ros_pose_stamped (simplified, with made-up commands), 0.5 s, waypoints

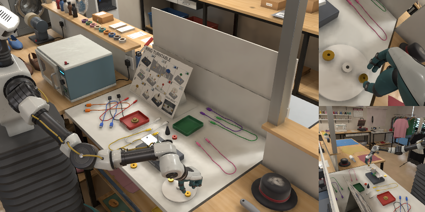R 474 -626 913, 0 0 -100, 98 18 0, 30, tips 15 24 125, 23 69 125, 6 69 126, -10 40 66, -21 39 60. Camera -84 -1423 1955, 41 73 -55, 86 -51 -5
pose: {position: {x: 0.4739, y: -0.6262, z: 0.9133}, orientation: {x: -0.642, y: -0.767, z: 0.001, w: 0.001}}
gripper: {position: 0.0298}
thumb: {thumb_x: 0.0151, thumb_y: 0.0243, thumb_z: 0.1246}
index: {index_x: 0.0233, index_y: 0.0693, index_z: 0.1252}
middle: {middle_x: 0.0062, middle_y: 0.0691, middle_z: 0.1255}
ring: {ring_x: -0.0096, ring_y: 0.0401, ring_z: 0.0663}
little: {little_x: -0.0212, little_y: 0.0390, little_z: 0.0596}

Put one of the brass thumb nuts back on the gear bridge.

pose: {position: {x: 0.4730, y: -0.6253, z: 0.8985}, orientation: {x: -0.643, y: -0.766, z: 0.002, w: 0.000}}
gripper: {position: 0.0233}
thumb: {thumb_x: 0.0151, thumb_y: 0.0303, thumb_z: 0.1246}
index: {index_x: 0.0233, index_y: 0.0653, index_z: 0.1252}
middle: {middle_x: 0.0062, middle_y: 0.0631, middle_z: 0.1256}
ring: {ring_x: -0.0096, ring_y: 0.0401, ring_z: 0.0664}
little: {little_x: -0.0212, little_y: 0.0394, little_z: 0.0592}
